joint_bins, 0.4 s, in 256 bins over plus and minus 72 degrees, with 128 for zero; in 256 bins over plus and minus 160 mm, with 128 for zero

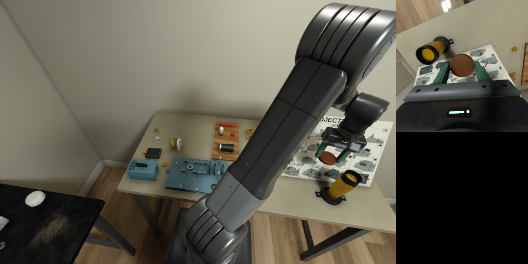R joints 42 39 80 -1 61 -30, 403 -403 209, 0 -1 -100, 22 98 -1, 59. Torso joints 526. Base. Camera -88 12 751, 70 12 -70, 17 -99 0

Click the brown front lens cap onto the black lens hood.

143 135 112 128 137 113 114 128 128 128 128
